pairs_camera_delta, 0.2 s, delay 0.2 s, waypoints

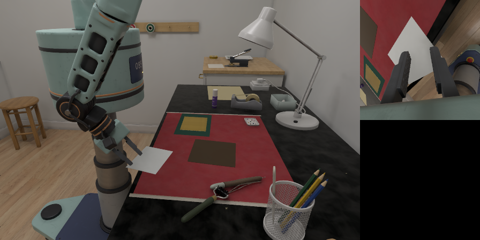R -127 118 679, 59 70 40, -68 70 -23, 28. Camera 418, -1 -91 -41

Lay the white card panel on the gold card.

position x=-32 y=-4 z=+2 rotation rx=+14.8 ry=+1.6 rz=-14.2
